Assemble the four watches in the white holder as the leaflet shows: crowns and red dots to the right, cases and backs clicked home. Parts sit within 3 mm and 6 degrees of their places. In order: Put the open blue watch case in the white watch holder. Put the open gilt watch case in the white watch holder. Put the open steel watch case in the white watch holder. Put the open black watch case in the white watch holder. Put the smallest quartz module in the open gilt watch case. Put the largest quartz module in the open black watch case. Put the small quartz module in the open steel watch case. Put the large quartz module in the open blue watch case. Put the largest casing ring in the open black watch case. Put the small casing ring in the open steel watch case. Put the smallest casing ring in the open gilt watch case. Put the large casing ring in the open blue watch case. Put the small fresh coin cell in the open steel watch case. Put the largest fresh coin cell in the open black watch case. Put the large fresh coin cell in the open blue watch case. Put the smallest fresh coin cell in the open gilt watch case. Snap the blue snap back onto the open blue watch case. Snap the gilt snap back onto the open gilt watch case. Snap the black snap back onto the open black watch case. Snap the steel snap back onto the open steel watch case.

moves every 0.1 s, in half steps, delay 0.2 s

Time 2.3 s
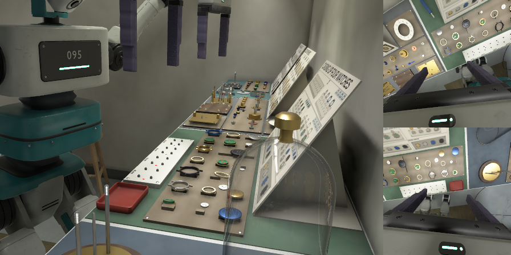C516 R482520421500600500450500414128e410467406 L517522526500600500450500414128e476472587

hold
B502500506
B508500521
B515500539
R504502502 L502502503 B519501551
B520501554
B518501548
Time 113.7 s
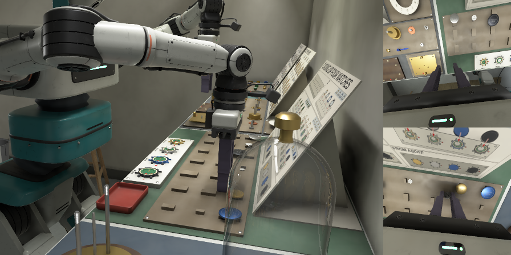C516 R521583424500600500477500403021e455507387 L514550537500600500477500403040e486503604

R476462508
R449480515
R426488521
R410492526e459478468
R402494529
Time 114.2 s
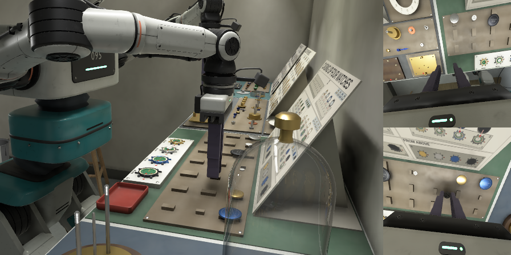C516 R513576426501600500477500403021e452503385 L514550537500600500477500403040e486503604

R402498529
R408502527
R416502524
R434502521e480490490
R453504514
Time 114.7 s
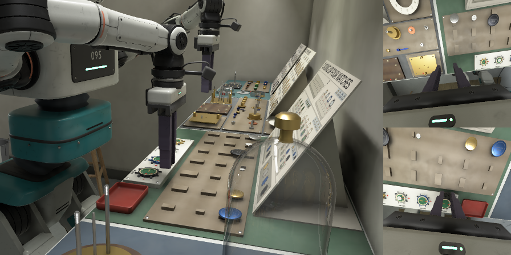C516 R487575434501600500477500403021e441499377 L514550537500600500477500403040e486503604

R476510508
R492514503
R500510500
hold
hold
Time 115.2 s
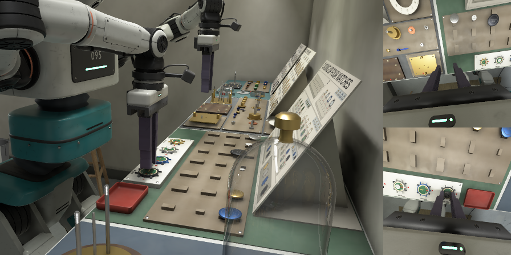C516 R479577437500600500477500403021e438498375 L514550537500600500477500403040e486503604

hold
R500510500
R500518500
R500516500
R500508500
hold
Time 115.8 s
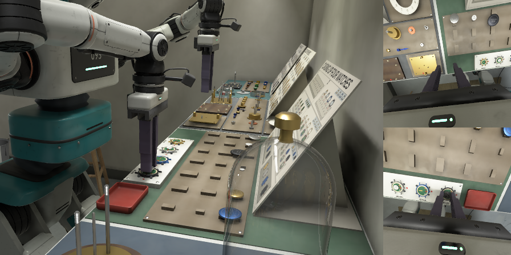C516 R479579437500600500477500403021e439499375 L514550537500600500477500403040e486503604

hold
R500502500500500500510
R500500500500500500508
hold
hold
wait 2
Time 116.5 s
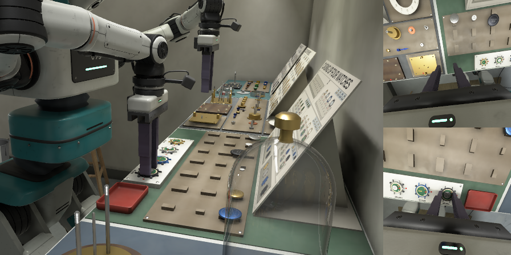C516 R479580437500600500477500403029e439500375 L514550537500600500477500403040e486503604

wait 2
R500486500 L515512479500500500492
R500470497 L531524458
R502452476 L545534440
R500438453 L554540428
R501444433e446490473 L557542422e547492429
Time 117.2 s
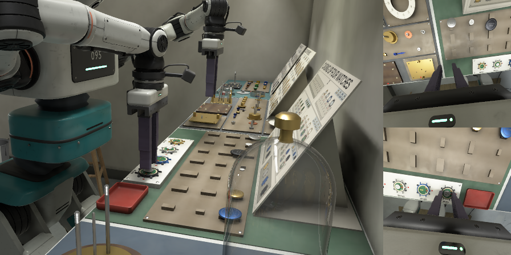C516 R479575436500600500477500403029e438498375 L519554531500600500477500403032e490502600

R500458418e442500471 L557542422
R500472411e444512471 L558542423
R501480410e452518475 L558544423
R502472412e456512480 L555540426
R501460413e459506485 L549536432
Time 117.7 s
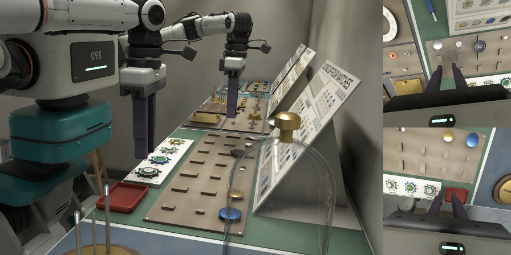C516 R479563415500600500477500403029e423498367 L534565509499600501477501403032e502501579

R499456417e469504491 L540530446
R501460423e475504493 L530520463
R502468442e485502496 L516510481
R501476460e492498499
R499488478
